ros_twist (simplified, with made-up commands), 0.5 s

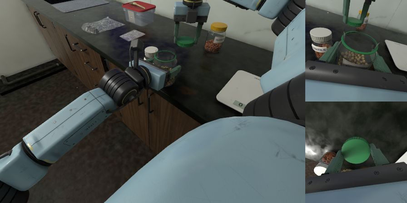R 383 -544 107, 1 0 -100, -76 -65 -1, 66. L 342 -385 87, 12 -97 -20, -99 -13 0, 78. Camera 77 -56 363, 48 -48 -74, -71 -71 0

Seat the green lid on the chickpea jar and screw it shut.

right_twist: {linear: {x: -0.043, y: 0.167, z: 0.137}, angular: {x: -0.02, y: 0.02, z: 1.44}}
right_gripper: {position: 0.057}
left_twist: {linear: {x: 0.000, y: 0.000, z: 0.000}, angular: {x: 0.00, y: 0.00, z: 0.00}}
left_gripper: {position: 0.068}
